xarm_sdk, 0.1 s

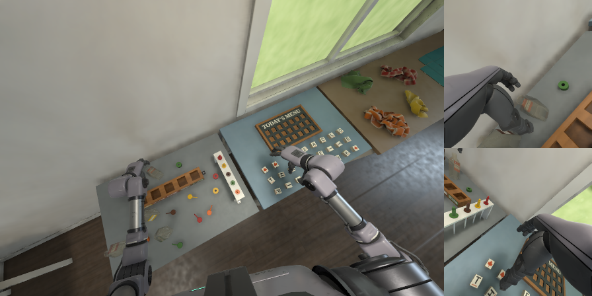R 350 -330 1092, 0 0 -100, 91 42 0, 96, tips 15 -12 123, 26 105 124, 5 106 125, -16 106 122, -40 102 103. L 472 359 970, 0 0 -100, -100 0 0, 79, tips 15 0 124, 25 -94 126, 5 -94 125, -11 -40 66, -27 -38 60. Base. Camera 215 -11 1789, 35 -7 -93, -20 -98 0
right.set_servo_cartesian([350.2, -329.9, 1092.0, -180.0, 0.0, 115.0])
right.set_gripper_position(850)
right.move_thumb(15.0, -12.1, 123.1)
right.move_index(25.9, 105.5, 124.4)
right.move_middle(5.0, 106.4, 125.3)
right.move_ring(-16.1, 106.2, 121.7)
right.move_little(-39.7, 102.0, 103.2)
left.set_servo_cartesian([471.6, 358.6, 969.5, 180.0, 0.0, -90.0])
left.set_gripper_position(704)
left.move_thumb(15.0, 0.5, 124.3)
left.move_index(24.8, -94.0, 125.7)
left.move_middle(5.0, -94.1, 125.2)
left.move_ring(-11.3, -40.2, 66.2)
left.move_little(-27.1, -37.7, 59.6)
base.move(0.0, 0.0, 0.0)

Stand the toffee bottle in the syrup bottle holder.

right.set_servo_cartesian([350.3, -330.0, 1091.6, -180.0, 0.0, 114.9])
right.move_thumb(15.0, -12.0, 123.1)
right.move_index(25.9, 105.4, 124.4)
right.move_ring(-16.1, 106.2, 121.8)
left.set_servo_cartesian([463.8, 360.2, 970.5, 180.0, 0.0, -92.0])
left.move_thumb(15.1, 0.7, 124.3)
left.move_index(24.9, -94.1, 125.7)
left.move_middle(5.0, -94.3, 125.3)
left.move_ring(-11.3, -40.2, 66.3)
left.move_little(-27.0, -37.5, 60.1)
base.move(-0.2, 0.2, 0.0)
